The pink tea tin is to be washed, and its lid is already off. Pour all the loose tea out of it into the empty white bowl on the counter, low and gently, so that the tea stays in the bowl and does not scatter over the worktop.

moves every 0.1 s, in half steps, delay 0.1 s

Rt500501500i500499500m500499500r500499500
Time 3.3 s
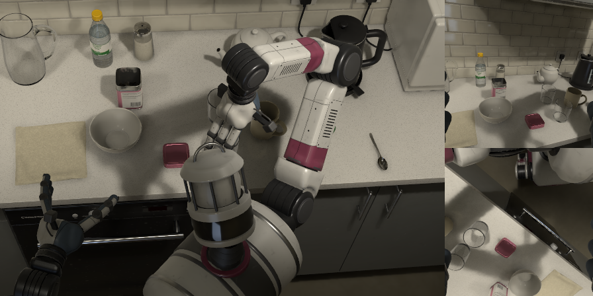C556 R527817467500600500436500423126t500425645i523574647m500574647r477574647e583798508 L442830434524507597597497477126t500576645i523426647m500426647r477426647e416837300

R497506505498502502500t500509500i500491500m500491500r500491500
R492516514495504505500t500512500i500488500m500488500r500488500e496524521
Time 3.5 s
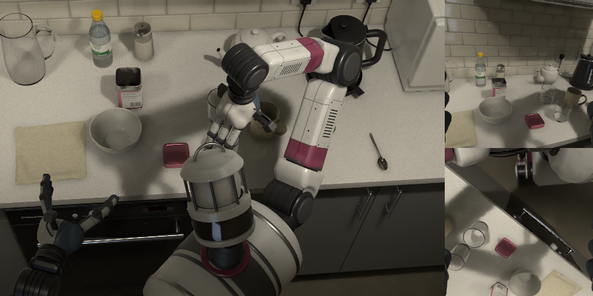C556 R527817468499600499436499423126t500427645i523571647m500571647r477571647e583799508 L442829434524507597597497477126t500576645i523426647m500426647r477426647e416837300

R485532527487510508500i500492500m500492500r500492500e503546536
R475548543480516514500t500507502i500498501m500498501r500498501e522566541
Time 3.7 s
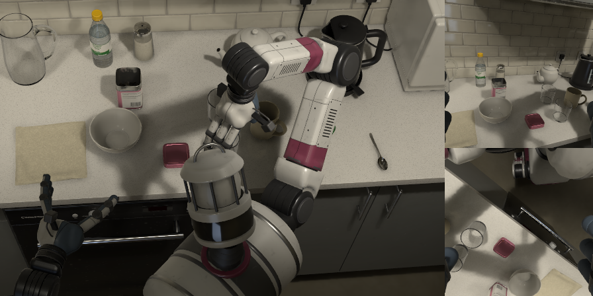C556 R526819469497600497435496424112t500434646i523564647m500564647r477564647e583801509 L442829434524507597597497477126t500576645i523426647m500426647r477426647e416837300

R471558554477518518500t500498499i500498499m500498499r500498499
R470560560475518519500t500500499
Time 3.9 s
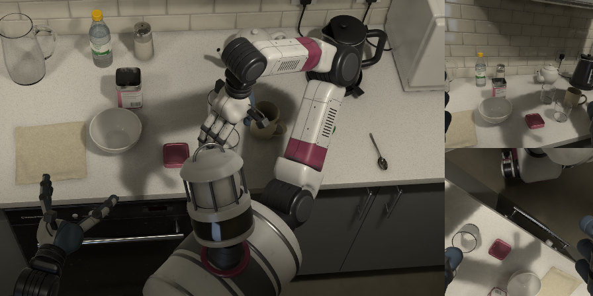C556 R522826476489599487429483431110t500436646i523563647m500563647r477563647e587812516 L442830434524507597597497477126t500576645i523426647m500426647r477426647e416837300

R469560563473520517500i500498499m500498499r500498499
R467558563473520517500t500508501i500497501m500497501r500497501
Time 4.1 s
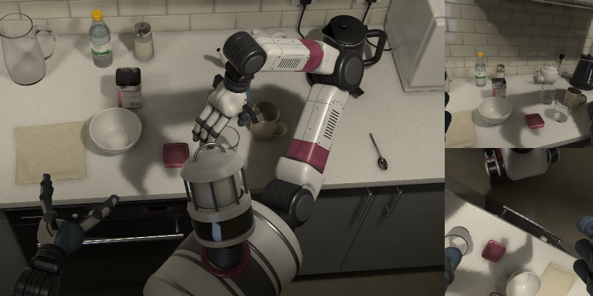C556 R518833482482596478426472439107t500436645i523561646m500561646r477561646e591820519 L442829434524507597597497477126t500576645i523426647m500426647r477426647e416837300

R467556565473520517500t500520502i500490502m500490502r500490502
R467554565472520515500t500501500i500501500m500501500r500501500
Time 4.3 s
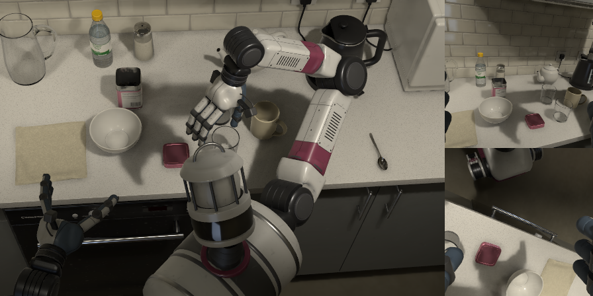C556 R515839489474592470424462448099t500441646i523558647m500558647r477558647e595828520 L442829434524507597597497477126t500576645i523426647m500426647r477426647e416837300

R467552567470520514500t500496499i500503499m500503499r500503499
R468550569470522512500
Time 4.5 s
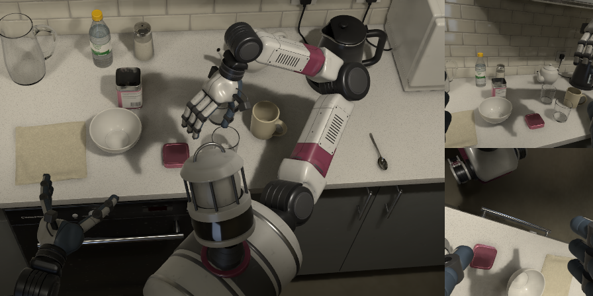C556 R511844496468587462423453458098t500443646i523559647m500559647r477559647e598835520 L442829434524507597597497477126t500576645i523426647m500426647r477426647e416837300

R468546569469522510500
R468544569471522507500i500501500m500501500r500501500
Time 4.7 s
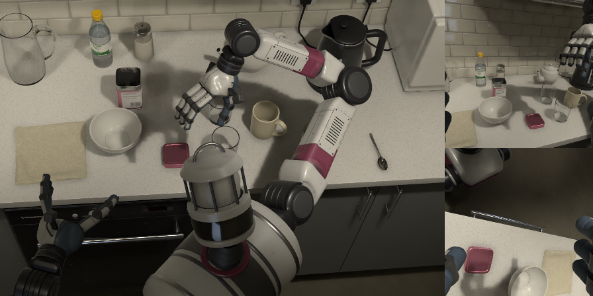C556 R507849503461580455421446470105t500438645i523561647m500561647r477561647e600839520 L442829434524507597597497477126t500576645i523426647m500426647r477426647e416837300

R468542569470522505500
R468542569470522505500
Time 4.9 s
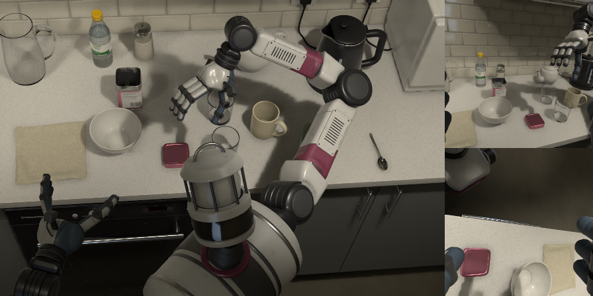C556 R504854510456574449421441483106t500438645i523561647m500561647r477561647e600842521 L442829434524507597597497477126t500576645i523426647m500426647r477426647e416837300

R468540569470524503500
R468536569472524501500
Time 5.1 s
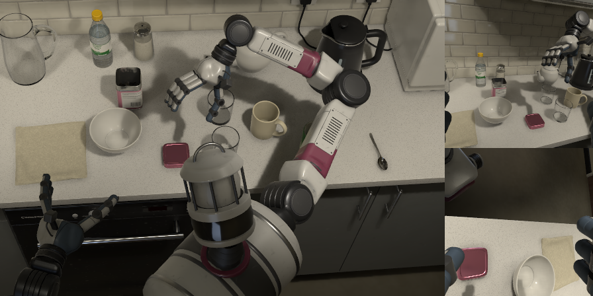C556 R500858518451567445421439497106t500438645i523561647m500561647r477561647e599843521 L442829434524507597597497477126t500576645i523426647m500426647r477426647e416837300

R468534569471524499500
R467534567471526497500
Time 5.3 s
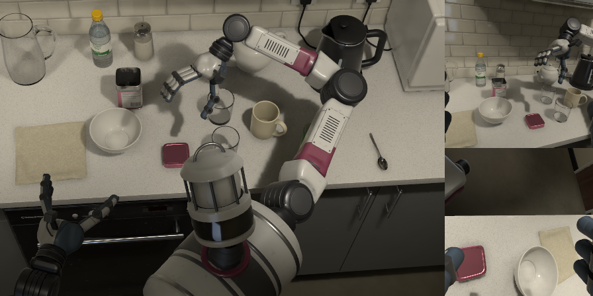C556 R498860523447563443421439507106t500438645i523561647m500561647r477561647e598843522 L442829434524507597597497477126t500576645i523426647m500426647r477426647e416837300

R469532565473528495500
R471530562475528494500
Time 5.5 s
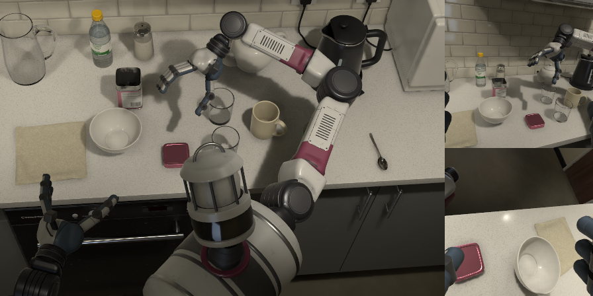C556 R493865532441556442421443524106t500438645i523561647m500561647r477561647e594843524 L442830434524507597597497477126t500576645i523426647m500426647r477426647e416837300

R472526560475528494500
R472526558476528492500
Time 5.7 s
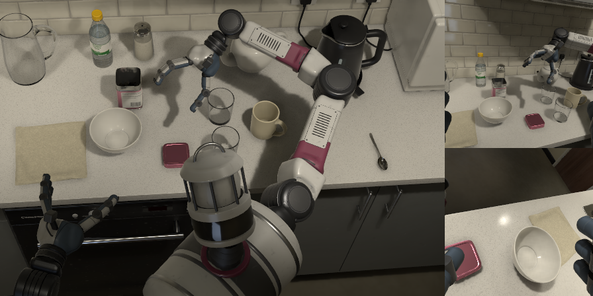C556 R490868539437552443423448537106t500438645i523561647m500561647r477561647e591843525 L442829434524507597597497477126t500576645i523426647m500426647r477426647e416837300

R472524556478530492500
R473524554478530490500
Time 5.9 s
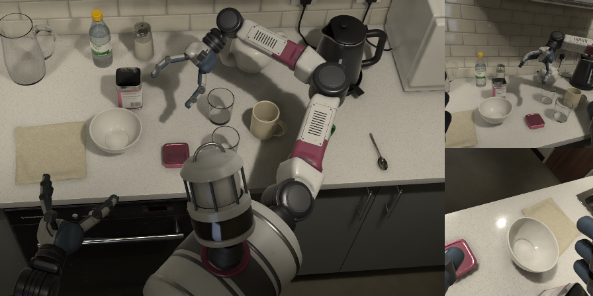C556 R487870545433549445426454550106t500438645i523561647m500561647r477561647e588843526 L442829434524507597597497477126t500576645i523426647m500426647r477426647e416837300

R475520551478530490500
R474522549480532489500
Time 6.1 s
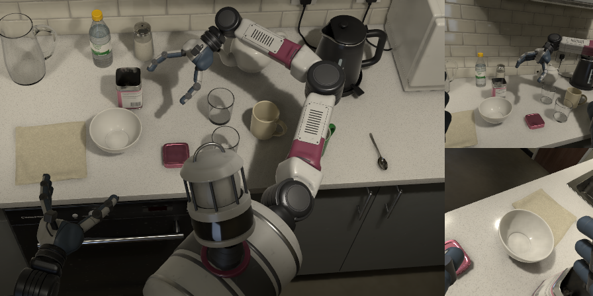C556 R485873550429547448431462561106t500438645i523561647m500561647r477561647e585843527 L442829434524507597597497477126t500576645i523426647m500426647r477426647e416837300

R474520547482532489500
R476520545484532489500
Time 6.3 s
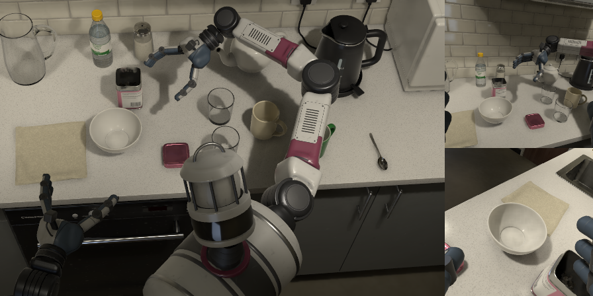C556 R482875556425547454437469571106t500438645i523561647m500561647r477561647e583843528 L442829434524507597597497477126t500576645i523426647m500426647r477426647e416837300

R475518541484532489500
R477518539484534489500
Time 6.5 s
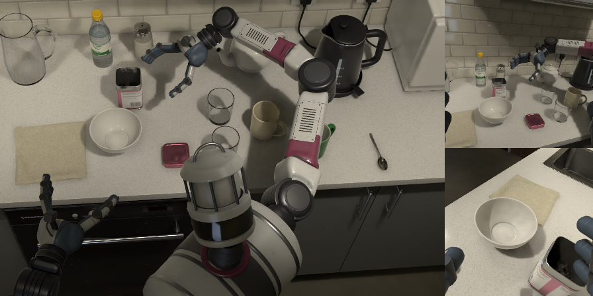C556 R479877560422547459444477580106t500438645i523561647m500561647r477561647e581842528 L442829434524507597597497477126t500576645i523426647m500426647r477426647e416837300

R476518537486536488500
R478516535488536490500
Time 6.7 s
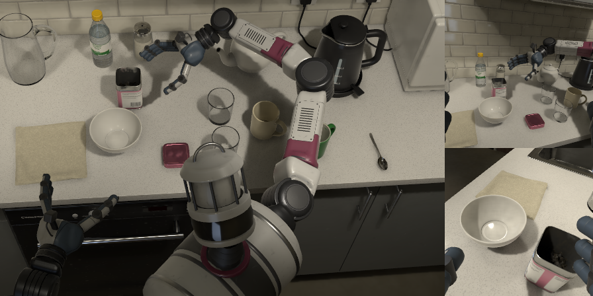C556 R477878564420548465452483586106t500438645i523561647m500561647r477561647e580842529 L442829434524507597597497477126t500576645i523426647m500426647r477426647e416837300

R477516533488534490500
R479518530488534490500
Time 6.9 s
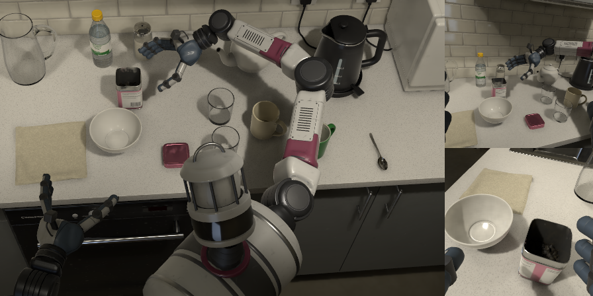C556 R475880567418550473463488592106t500438645i523561647m500561647r477561647e580842529 L442829434524507597597497477126t500576645i523426647m500426647r477426647e416837300

R479518528490534490500e496500501
R480516524490534490500e498498500
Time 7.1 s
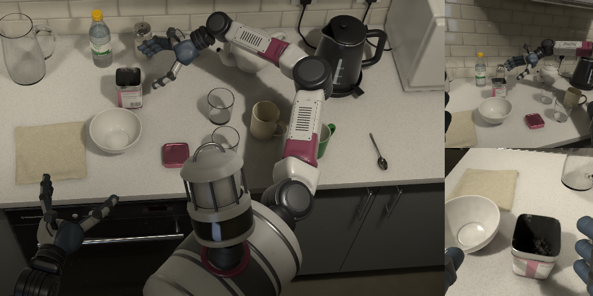C556 R472882571417552481474494596106t500438645i523561647m500561647r477561647e579841529 L442830434524507597597497477126t500576645i523426647m500426647r477426647e416837300

R483512517493528493500e496492501
R488508510495520495500
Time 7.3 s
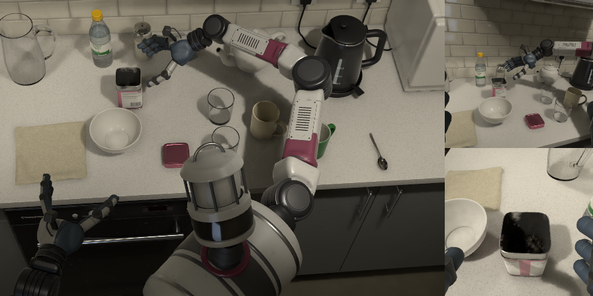C556 R470884573417555489486498599106t500438645i523561647m500561647r477561647e579841529 L442830434524507597597497477126t500576645i523426647m500426647r477426647e416837300

R493504507497512496500
hold
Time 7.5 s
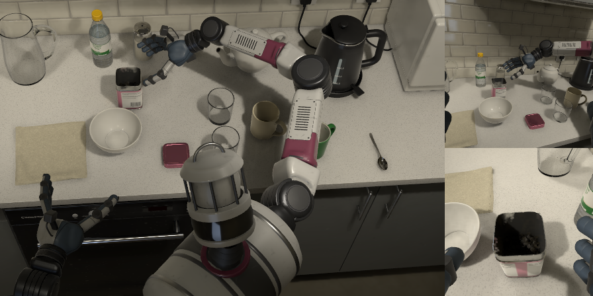C556 R469884574417556493492500600106t500438645i523561647m500561647r477561647e578840529 L442829434524507597597497477126t500576645i523426647m500426647r477426647e416837300

hold
R500502500t500501500
R494514499t500505500i500495500m500495500r500495500
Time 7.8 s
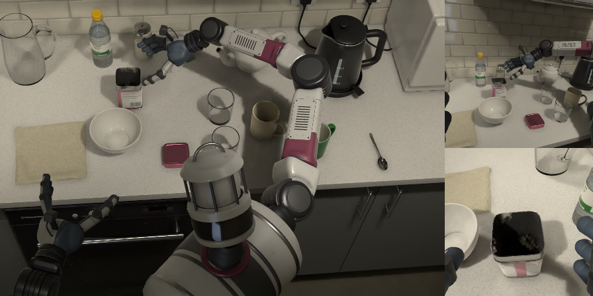C556 R469885575417556494493500600106t500438645i523561647m500561647r477561647e578839529 L442830434524507597597497477126t500576645i523426647m500426647r477426647e416837300

R484528499
R475544498
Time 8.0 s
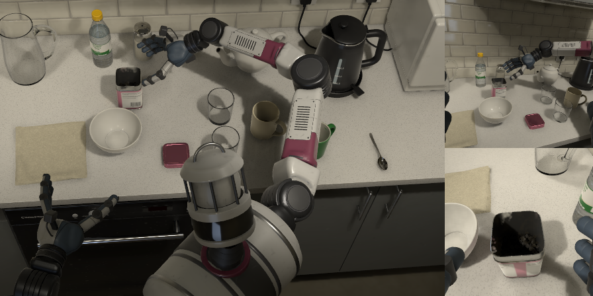C556 R468886575417556494493500600104t500439645i523561647m500561647r477561647e577840529 L442829434524507597597497477126t500576645i523426647m500426647r477426647e416837300

R469556496i500495500m500495500r500495500
R465562496i500495500m500495500r500495500
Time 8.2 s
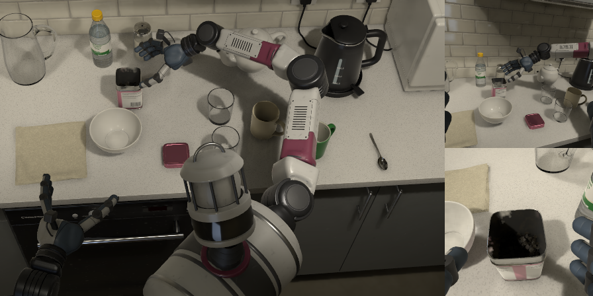C556 R465892574417556494493500600097t500442645i523557647m500557647r477557647e573842530 L442830434524507597597497477126t500576645i523426647m500426647r477426647e416837300

R465560498t500502500i500495500m500495500r500495500
R469554498t500503500i500495500m500495500r500495500
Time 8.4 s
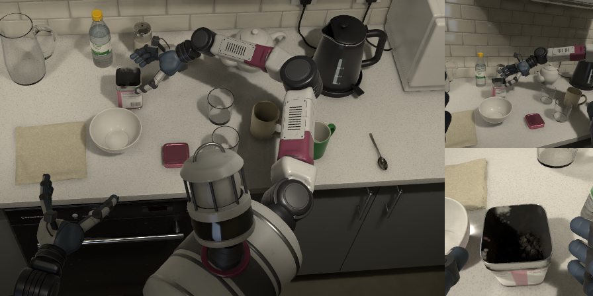C556 R461898574417556494492500600094t500442645i523554647m500554647r477554647e569845531 L442829434524507597597497477126t500576645i523426647m500426647r477426647e416837300

R475544498t500504500i500495500m500495500r500495500
R484530499t500504500i500495500m500495500r500495500
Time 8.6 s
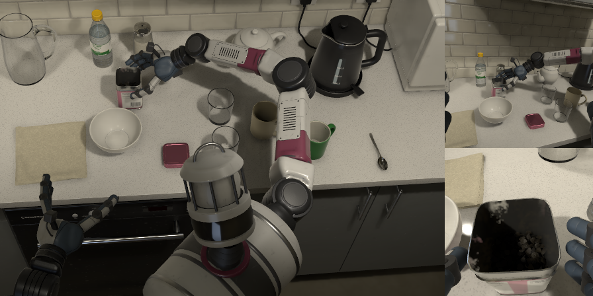C556 R458904574417556494492500600090t500443645i523551647m500551647r477551647e565847531 L442830434524507597597497477126t500576645i523426647m500426647r477426647e416837300

R489518498t500504500i500495500m500495500r500495500
R496508499t500504500i500495500m500495500r500495500
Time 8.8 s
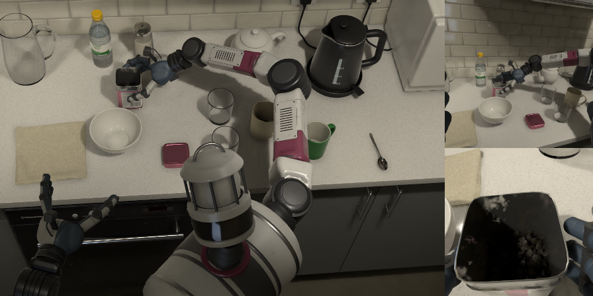C556 R457906574417556494492500600086t500445645i523549647m500549647r477549647e565848532 L442829434524507597597497477126t500576645i523426647m500426647r477426647e416837300

Rt500504500i500495500m500495500r500495500
Rt500505500i500495500m500495500r500495500
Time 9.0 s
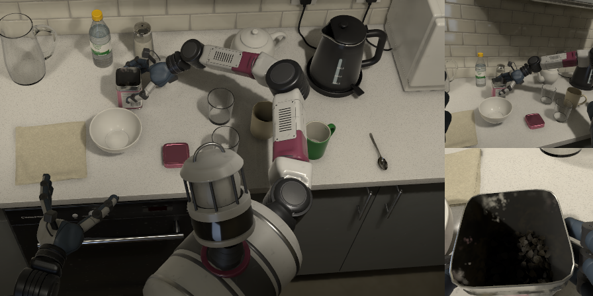C556 R456907574417556494493500600082t500447645i523546647m500546647r477546647e564849532 L442829434524507597597497477126t500576645i523426647m500426647r477426647e416837300

Rt500505500i500495500m500495500r500495500
Rt500505500i500495500m500495500r500495500
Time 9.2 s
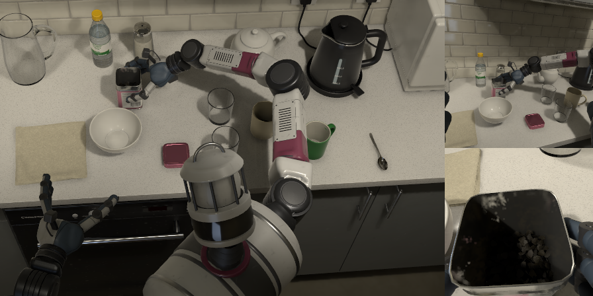C556 R456907574417556494493500600075t500450645i523543647m500543647r477543647e564849532 L442829434524507597597497477126t500576645i523426647m500426647r477426647e416837300

Rt500505500i500495500m500495500r500495500
Rt500499500i500495500m500495500r500495500
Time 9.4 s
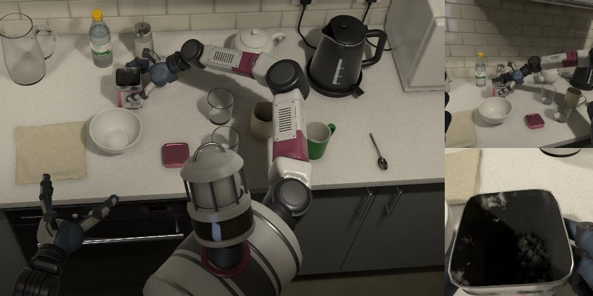C556 R456907574417556494493500600071t500451645i523540647m500540647r477540647e564849532 L442829434524507597597497477126t500576645i523426647m500426647r477426647e416837300

Rt500507500i500497500m500497500r500497500
Rt500516499i500494499m500494499r500494499
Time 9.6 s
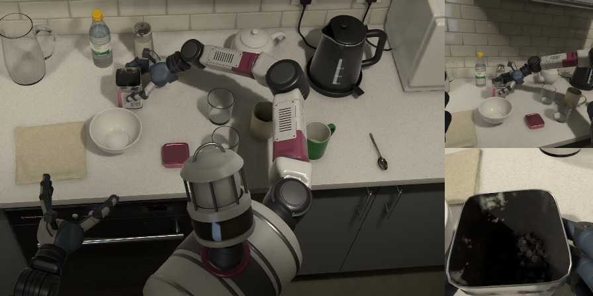C556 R456907574417556494493500600070t500452645i523539647m500539647r477539647e564849532 L442829434524507597597497477126t500576645i523426647m500426647r477426647e416837300

Rt500524497i500491499m500491499r500492499
Rr500491499
Ri500489499m500489499r500488499
